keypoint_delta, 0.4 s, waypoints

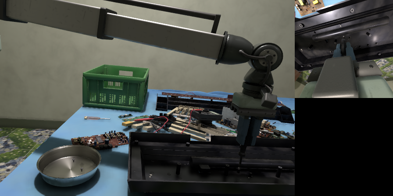R 284 234 528, 0 100 1, 100 0 2, 18. Camera 342, 2 26 97, 100 -8 0

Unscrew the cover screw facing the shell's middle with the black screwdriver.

R503505501519500477478500523
